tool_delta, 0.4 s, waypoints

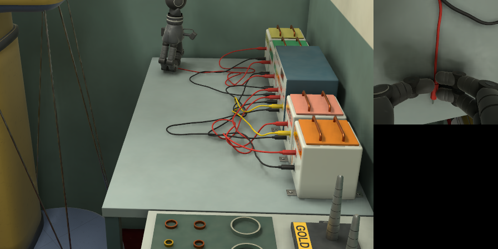R -54 682 1929, -6 100 2, -37 -1 -93, 1, tips 0 -14 157, 15 8 158, -15 11 159. Base. Camera 682, 0 43 90, 100 0 0

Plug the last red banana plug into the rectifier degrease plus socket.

R504505451501500509499t500520488i500483491m500482490
